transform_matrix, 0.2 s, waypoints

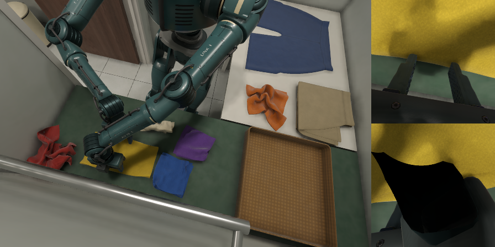R 511 -7 814, 27 9 -96, 29 -96 0, 48. L 625 28 813, 20 7 -98, -29 96 1, 47. Base. Camera 571 290 1530, -33 -13 -93, -48 88 5
right matrix: 0.917 0.293 0.271 0.511 0.280 -0.956 0.086 -0.007 0.284 -0.003 -0.959 0.814; gripper: 0.048
left matrix: -0.935 -0.294 0.198 0.625 -0.287 0.956 0.068 0.028 -0.209 0.007 -0.978 0.813; gripper: 0.047
base: 0.000 0.000 0.000

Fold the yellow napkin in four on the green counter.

right matrix: 0.917 0.293 0.271 0.512 0.280 -0.956 0.086 -0.007 0.284 -0.003 -0.959 0.811
left matrix: -0.935 -0.295 0.198 0.626 -0.287 0.955 0.068 0.028 -0.209 0.007 -0.978 0.810
